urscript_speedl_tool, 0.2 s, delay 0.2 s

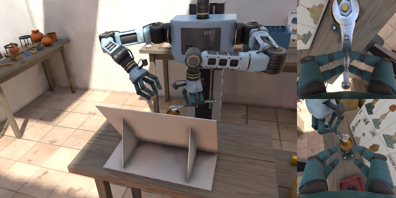R -22 507 945, 61 67 -42, -57 0 -82, 39, tips 19 -28 131, 19 28 131, -19 27 131, -19 -27 131. L 144 575 917, -1 100 0, -24 0 97, 8, tips 19 12 109, 19 -12 109, -19 -12 109, -19 12 109. Base. Camera 1503, -4 50 87, 100 9 0

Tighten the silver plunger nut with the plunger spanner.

speedl(in_tool([0.000, 0.000, 0.000, 0.00, 0.00, 0.00]), a=5) # right
rq_move(166) # right
set_thumb([0.000, 0.000, 0.000]) # right
set_index([0.000, 0.000, 0.000]) # right
set_middle([0.000, 0.000, 0.000]) # right
set_ring([0.000, 0.000, 0.000]) # right
speedl(in_tool([0.001, -0.060, -0.001, -0.01, -0.01, 0.60]), a=5) # left
rq_move(255) # left
set_thumb([0.000, 0.000, 0.000]) # left
set_index([0.000, 0.000, 0.000]) # left
set_middle([0.000, 0.000, 0.000]) # left
set_ring([0.000, 0.000, 0.000]) # left
set_base([0.000, 0.000, 0.00])
